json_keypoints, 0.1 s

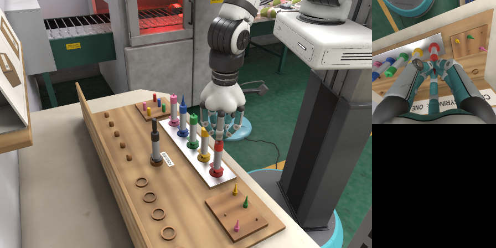R 420 307 164, 0 0 -100, 75 66 0, 1, tips 0 -9 146, 9 -3 145, 5 7 145, -5 6 146, -8 -3 145. Base. Camera 554 879 588, -7 -82 -56, -100 8 1
{"arm": {"points": [420.0, 307.6, 283.7, 411.6, 300.3, 163.8, 427.6, 314.4, 163.7], "thumb": [0.0, -9.0, 145.6], "index": [8.8, -3.4, 144.9], "middle": [5.5, 7.4, 145.4], "ring": [-4.8, 6.0, 145.8], "little": [-7.6, -2.7, 145.1]}, "base": [0.0, 0.0, 0.000]}

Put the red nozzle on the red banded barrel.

{"arm": {"points": [418.5, 306.7, 270.0, 410.4, 299.7, 150.1, 425.4, 312.9, 149.9], "thumb": [0.0, 5.0, 136.6], "index": [-5.4, 1.6, 135.1], "middle": [-3.3, -6.4, 135.4], "ring": [7.3, -8.0, 133.1], "little": [1.4, 0.4, 139.3]}, "base": [0.0, 0.1, 0.000]}
